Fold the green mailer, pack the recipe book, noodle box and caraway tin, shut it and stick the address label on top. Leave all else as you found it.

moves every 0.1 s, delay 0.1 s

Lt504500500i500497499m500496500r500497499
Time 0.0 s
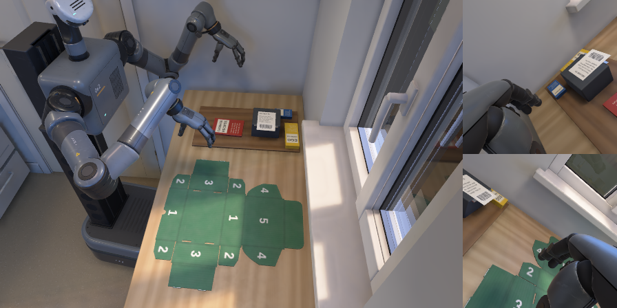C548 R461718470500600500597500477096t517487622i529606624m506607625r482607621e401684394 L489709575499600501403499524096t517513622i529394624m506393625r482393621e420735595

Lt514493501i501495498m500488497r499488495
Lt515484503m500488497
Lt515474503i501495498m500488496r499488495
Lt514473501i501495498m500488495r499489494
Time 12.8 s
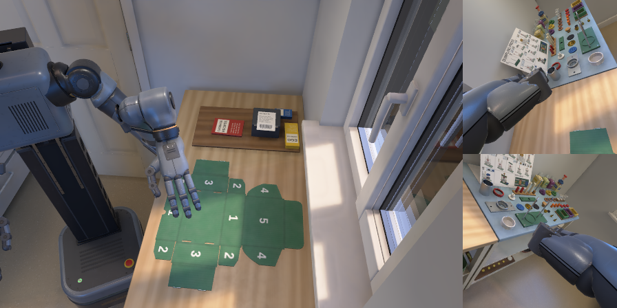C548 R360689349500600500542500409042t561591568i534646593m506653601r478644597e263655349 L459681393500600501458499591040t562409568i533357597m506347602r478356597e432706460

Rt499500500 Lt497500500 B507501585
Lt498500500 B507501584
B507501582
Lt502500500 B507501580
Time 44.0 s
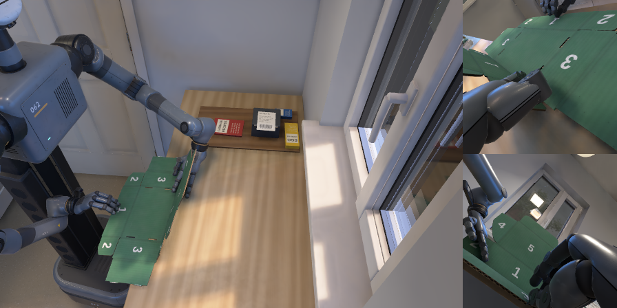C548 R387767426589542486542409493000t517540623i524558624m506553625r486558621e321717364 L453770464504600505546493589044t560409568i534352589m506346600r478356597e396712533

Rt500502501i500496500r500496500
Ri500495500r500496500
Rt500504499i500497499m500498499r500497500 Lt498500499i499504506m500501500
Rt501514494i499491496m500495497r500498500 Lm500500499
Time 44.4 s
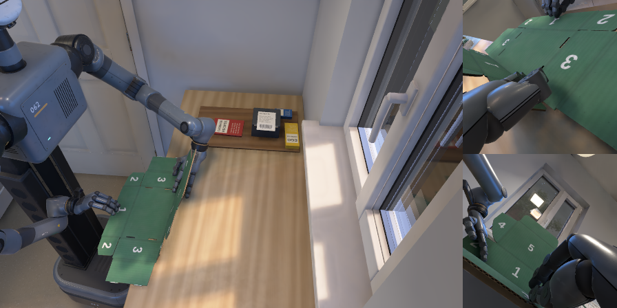C548 R387767426589542486542409493000t517542624i524554625m506552625r487553621e321717364 L453770464504600505546494589042t561409568i534355593m506346600r478356597e396712533

Rt501510496i500494497m500497498 Lt499500500i499505507
Rt500502499i500498499m500499499 Lt502500501m500503504
Rm500499500 Lt503500501i500502503m500506507
R502495499500499504500t500501500 Li500499499m500505507
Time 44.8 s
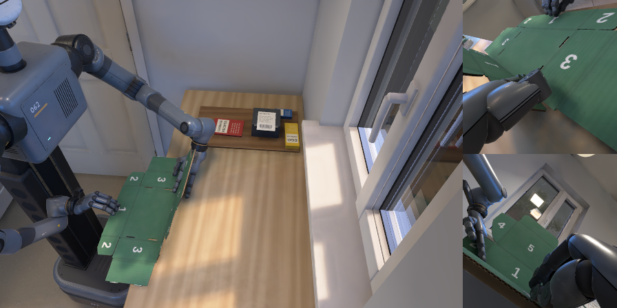C548 R387767426589542486542409493000t517544623i524554625m506551624r487552621e321717364 L453770464503600506546494589042t560409568i534355594m506345599r478356597e396712533

R505485499501498510500
R506481498502498515500
R506485498502498517500 Lt498500499i500499498m500501501
R506489499502498517500 Lt499500500i500497496m500499499
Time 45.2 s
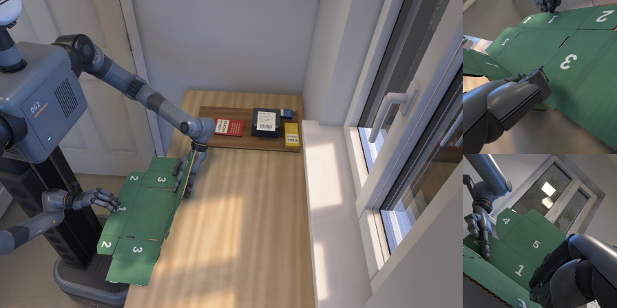C548 R389761425581557489557418493000t517543623i524554624m506551625r487552621e319712358 L453770464504600505546494589043t562409568i534354593m506345599r478356597e396712533

R506490499502498516500 Li500497495m500498497
R507491498502499517500
R508493498502499517500e500490488 Lt499500499i500497495m500498497r500499499
R508493498501499517500e502492490 Lt498500499m500497495r500498497
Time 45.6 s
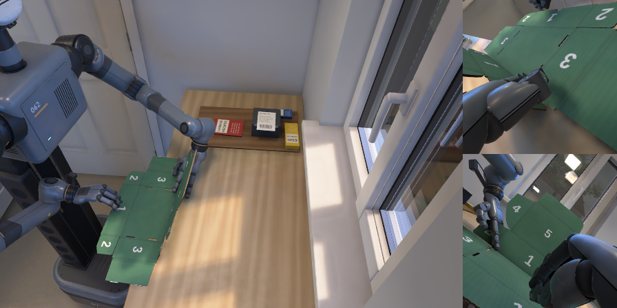C548 R391758425561579494578439492000t517543623i524554624m506551625r487552621e317705349 L453770464504600506546493589045t561409568i534353591m506342596r478355596e396712533

R508494498501499517500
R509495499501499517500 Lt500500501i500501502m500503504r500498497
R510496498501499516500 Lt502500501r500497495
R510496498501499516500 Lt503500501i500502503m500502503
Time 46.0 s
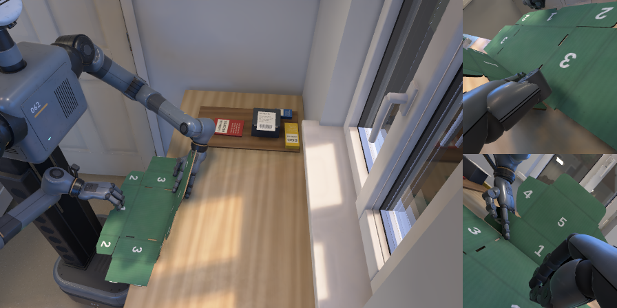C548 R394756424542591496591458492000t517543623i524554624m506551625r487552621e317704347 L453770464504600507546492589045t559409568i534353591m506342595r478354595e396712533

R510497498501499517500 Li500502503m500499500
R511498499501499517500e514503498 Lt499500499m500499498
R511498498501499517500 Lt497500499i500501501m500500499r500498497
R511499498501499518500
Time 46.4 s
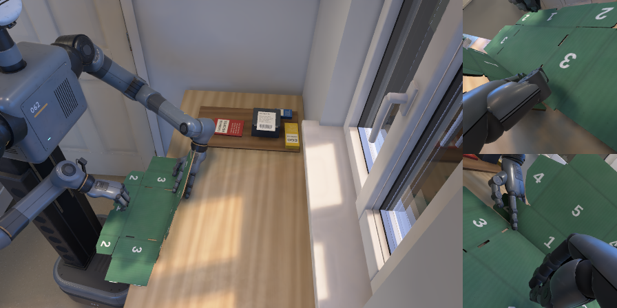C548 R397755424517598499598482493000t517543623i524554624m506551625r487552621e321704347 L453770464504600507546492589045t561409568i534354592m506341594r478354595e396712533

R511500499501498518500
R509500499500498515500 Lt502500501i500499499m500506508r500497496
R506500499500499511500 Li500497495m500505507r500497495
R504500500500500506500 Lt500501500
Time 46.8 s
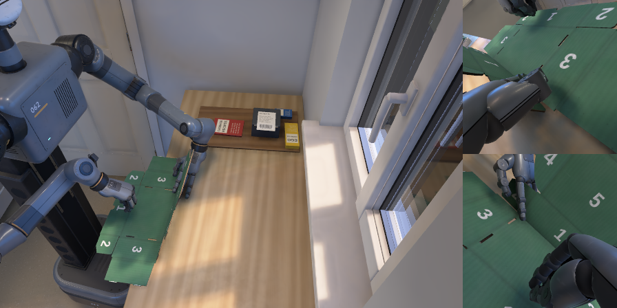C548 R401755423492600500600508496000t517543623i524554624m506551625r487552621e331707348 L453770464504600507546492589045t561409568i534353592m506342595r478352593e396712533

Li500497495m500505507r500500499
Lt499500499m500506508
Lm500508510
hold
hold
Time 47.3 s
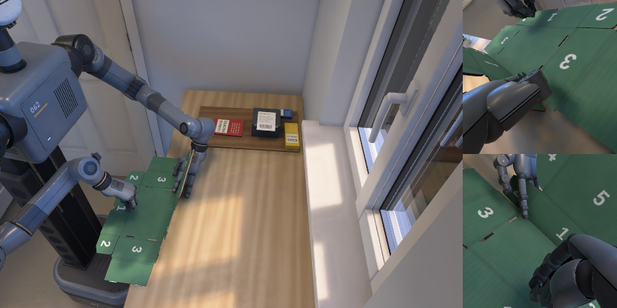C548 R401755423490600500599510496000t517543623i524554624m506551625r487552621e331707348 L453770464504600507546492589045t560410567i534352590m506343596r478354596e396712533

hold
R502501500
hold
hold
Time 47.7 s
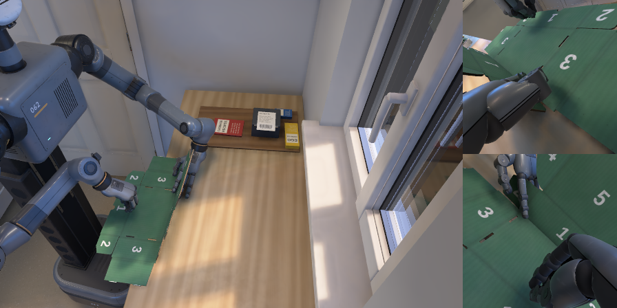C548 R401755423490600500599510496000t517543623i524554624m506551625r487552621e332707348 L453770464504600506546493589045t560409567i534352590m506343597r478354596e396712533

hold
R512501490500500491500
R524502481500500482500e492486486
R528503478499501480500e492486486
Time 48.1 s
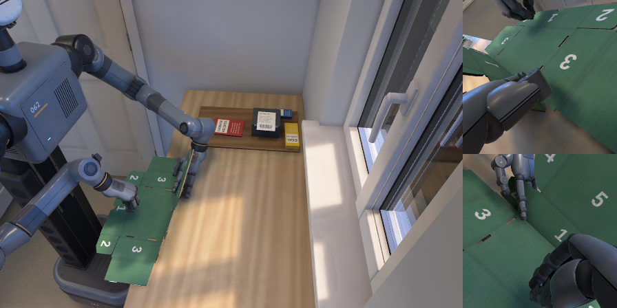C548 R404755422496600500600504496000t517543623i524554624m506551625r487552621e331706347 L453770464504600506546493589045t560409567i534352590m506343597r478354596e396712533

R528503478499501479500
R528504479499500479500
R528505480499500480500
R529509483500500485500
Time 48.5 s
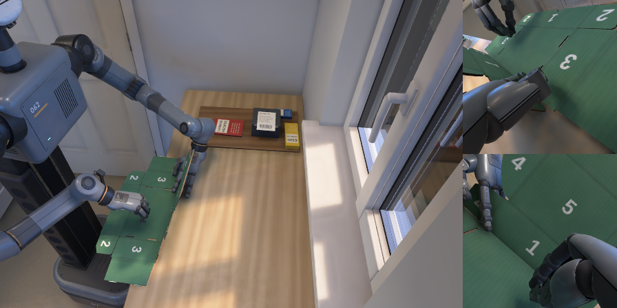C548 R417756412527596498596473495000t517543623i524554624m506551625r487552621e327701343 L453770464504600506546493589045t560409567i534352590m506344597r478354596e396712533

R528514487500499490500
R523513493500500494500
R516510496e510504503 L501502502
R508505499 L501498502
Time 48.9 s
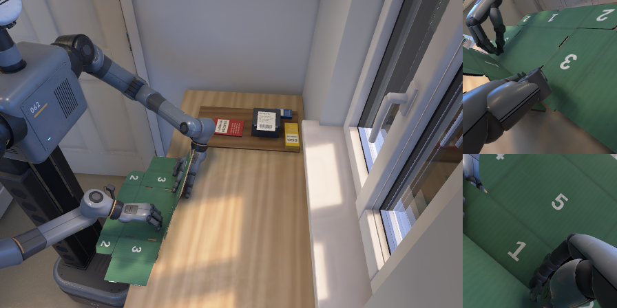C548 R429761406542591498590458496000t517543623i524554624m506551625r487552621e328703344 L453770464504600506546493589045t560409567i534352590m506344597r478354596e396712533

R503501500 L501495502
R507500502500499500500 L506496504
R514500504 L512498506501499499500
R517500505500499501500t502512495i499492497m500496498 L516500507
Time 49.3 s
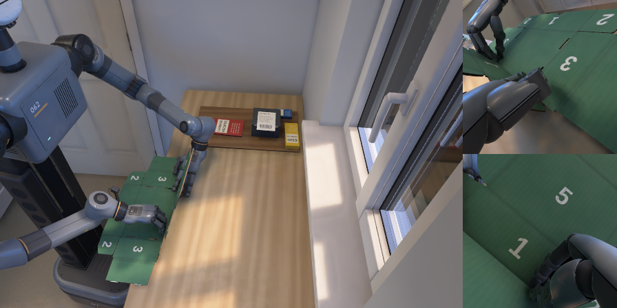C548 R433762406543590498590457496000t517543623i524554624m506551625r487552621e331704344 L454769464504600507546492588043t560409567i534352589m506347602r478354596e397711533

R517501506500499501500t503522490i499486494m500493496 L516501507501498500500
R517500505500499500500t504526487i499484493m500492495 L515500506
R517500505500499500500 L515500506
R517500505500498500500m500493496 L514501506500499500500
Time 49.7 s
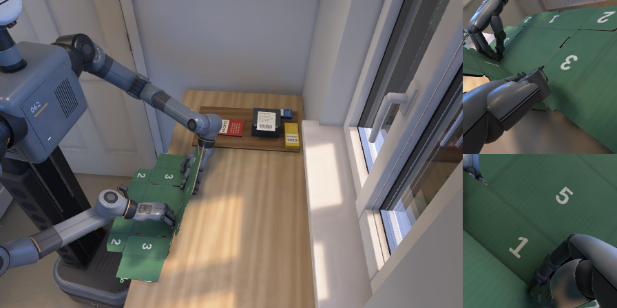C548 R440762408542591499591458497000t516545622i524553624m506550624r487552621e337706347 L461768467504600507544492589043t560409567i534352589m506348603r478354596e400710532

R517500505 L515500506500498499500
R517500505500499500500e516502503 L515500507501498499500
R517500506500499500500 L515500507
R517500505500499500500t504520490i499486494m500494497 L515501506501499500500
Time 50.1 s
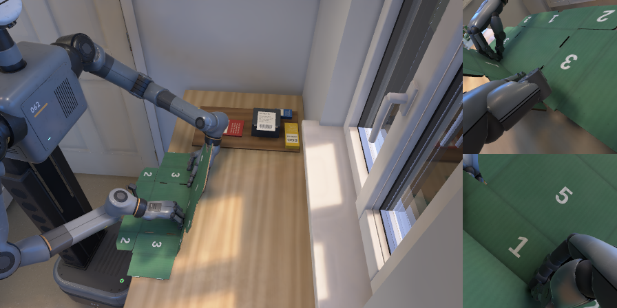C548 R448762410542591500591458499000t516546622i524553624m506550624r487552621e343708349 L467768470504600507542492590042t560409567i534352589m506348603r478354596e404708531

R517500505500499500500t502512494i499491496m500496498 L515500506
R517500505500499500500t501504498i500496499m500499500 L514500506501498500500
R516499505500499500500t500498500i500499500m500501501 L514500506
R512500503500499500500i500500501 L511501505
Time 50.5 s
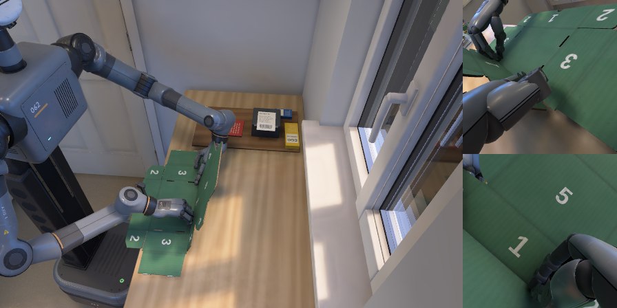C548 R455762412542591500591458501000t516545622i524553624m506550624r487552621e349709351 L474768472503600508541492591043t560409567i534352589m506348603r478354596e408706529

R508500502i500499500 L507500504
R502502502t501510496i499494497m500497498 L503500502
R497504501t503520491i499487494m500494497 L501501501500499499500
Rt504525488i499485493m500493496
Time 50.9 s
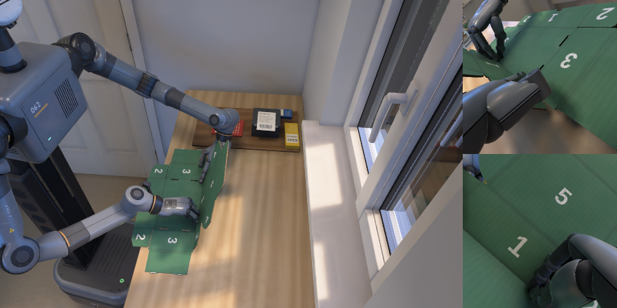C548 R459762414542591500591458501000t517543622i524553625m506551625r487552621e352709353 L477768474503600508540492591043t560409567i534352589m506348603r478354596e410705527

Rm500493496 L500500500
Rt504522489
hold
Rt504522490i499484493m500492496
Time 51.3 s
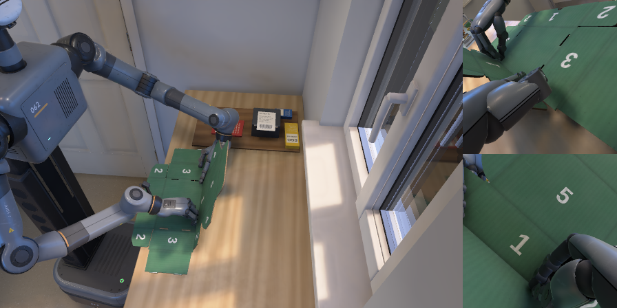C548 R458763414542591500591458501000t516547621i524553624m506551624r487552621e351710353 L477768474504600507540492591043t560409567i534351589m506348603r478354596e410705528

hold
Rt503515493i499489495m500495497 L501501500
Rt502507496i499493497m500497498
Rt500498500i500498500m500499500 L501501500
Rt500496500i500499500m500500501
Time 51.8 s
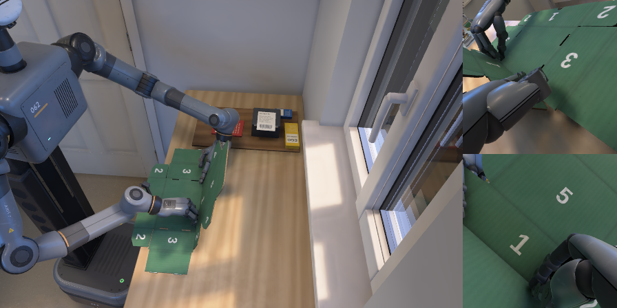C548 R458763414542591500591458501000t516546621i524554625m506551624r487552621e351710353 L477768474504600507540492591043t560409567i534351589m506348603r478354596e410705527

L501501500501500500500
hold
R500503500
R500504500t500503499i500497499m500499499
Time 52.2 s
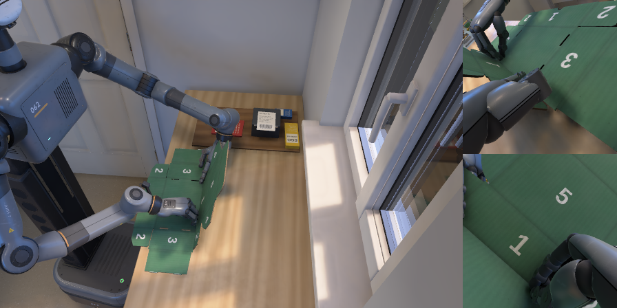C548 R458763414542591500591458501000t516544621i524554625m506551625r487552621e351710353 L477769474504600507540492591043t560409567i534351588m506348603r478354596e410705527

R500505500t501513494i499491496m500496497
R500506500t503522489i499485493m500493496
hold
hold
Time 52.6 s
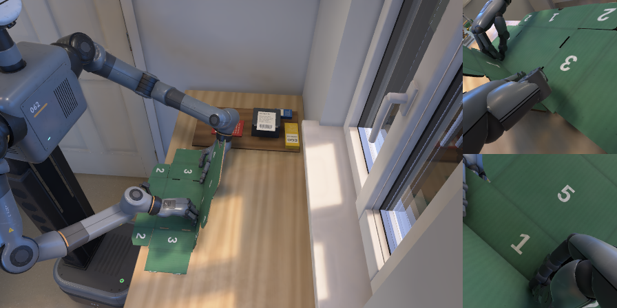C548 R458763414543590500590457501000t516547620i524553624m506551624r487552621e351710353 L477769474504600507540492591043t560409567i534351588m506348603r478354595e410705527

Rt504519491
Rt504519491
Ri499485493m500492496
R500505499t504520490 L501500505
R500506499 L501500514
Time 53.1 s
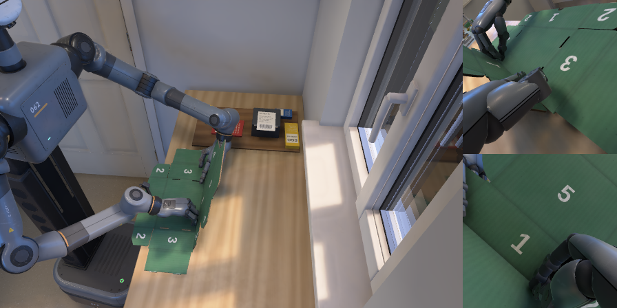C548 R458764414543590500590457501000t516548620i524553624m506551624r487552621e351710353 L477768474504600507540492591043t560409567i534351588m506348603r478354595e410705527

R501506499 L501500521t499500500i500503505m500499498r500498497
R500506499t504520491i499484493 L501500523i499505506m500498496
R500507499 L501499519t501500500i499505507m500497495
L502499510t502500501i500502502m500496496
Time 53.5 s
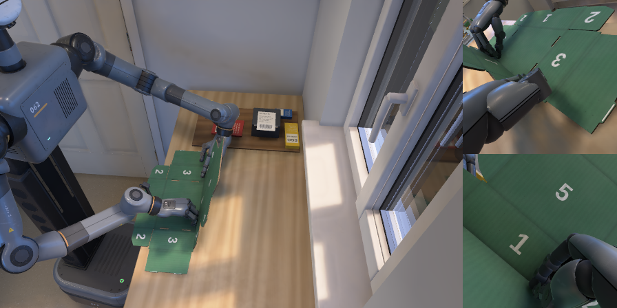C548 R458764414543590500590457501000t516549620i524554625m506552624r487552621e351710354 L478768483504600508539491592041t559409567i534356595m506348601r478354596e409704531

Lt503500501i500497495m500499499
Li500497496m500502504
L501501500500500500500t499500500m500505506
R501507499 L501500503t497500499i500497495m500505506
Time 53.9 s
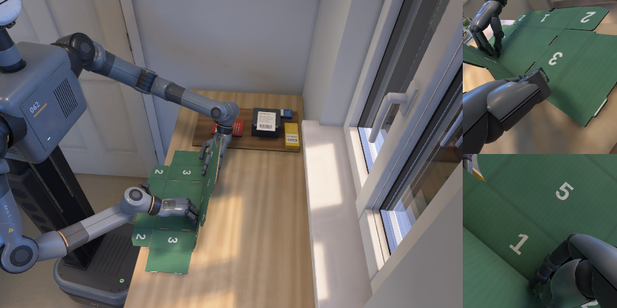C548 R458764414543590501590457502000t516549621i524554625m506552624r487552621e351710354 L478768484504600509539491591042t562409568i533356595m506346600r478354596e409704532

L502499511t498500499m500501500
L503498518i500497495m500496495
L503498521500500501500t502500500m500496495
L504497522t502500501i500497496m500496495
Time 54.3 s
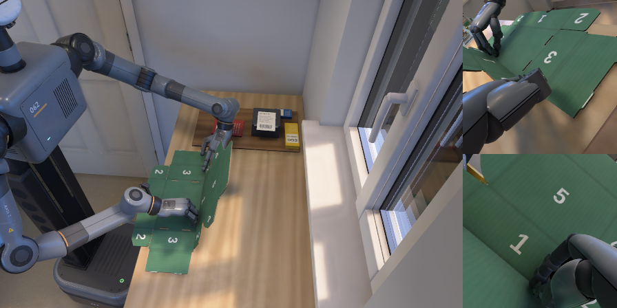C548 R458764414543590500590457501000t516549621i524554625m506552624r487552621e351710354 L478767490504600508539491592040t559409567i534355594m506349604r478354596e408703534

L504496522t499500500i500498497m500496495
L503496521i500499499m500496495
L504497521t499500500i500502503m500496495
L504497519i500503504m500496495
